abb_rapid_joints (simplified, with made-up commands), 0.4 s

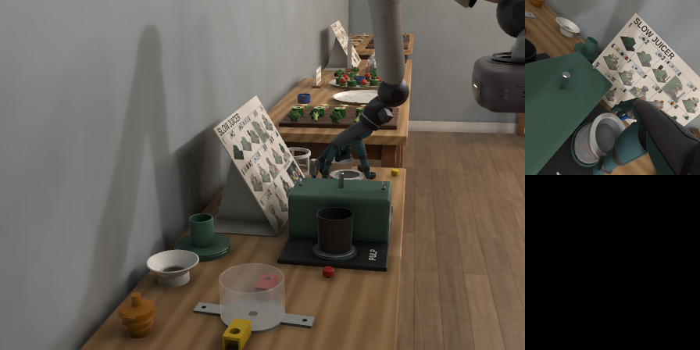R joints 11 65 -11 120 -33 -45 11, 441 -77 113, -1 1 -100, 99 16 0, 95, tips 15 -8 124, 24 102 125, 6 102 126, -10 40 61, -22 40 54. Torso joints 841. Base. Camera 275 1449 603, 23 -92 -30, -97 -24 -3
MoveAbsJ [10.6,64.9,-11.2,119.7,-33.1,-45.4,11.1], v10, fine, tool0;
g_MoveTo 94.9;
Set_thumb [14.6,-8.0,124.3];
Set_index [24.2,102.1,125.1];
Set_middle [5.8,101.8,125.6];
Set_ring [-10.0,40.2,60.8];
Set_little [-22.1,40.2,54.4];
Set_torso [840.7];
Set_base [0.0,0.0,0.0];

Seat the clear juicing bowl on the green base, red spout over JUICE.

MoveAbsJ [5.1,56.1,-9.5,124.2,-30.3,-40.1,11.9], v150, fine, tool0;
g_MoveTo 94.6;
Set_thumb [14.7,-7.6,124.5];
Set_index [23.4,102.0,125.3];
Set_middle [6.6,101.8,125.7];
Set_ring [-10.0,40.2,63.3];
Set_little [-20.7,38.8,59.3];
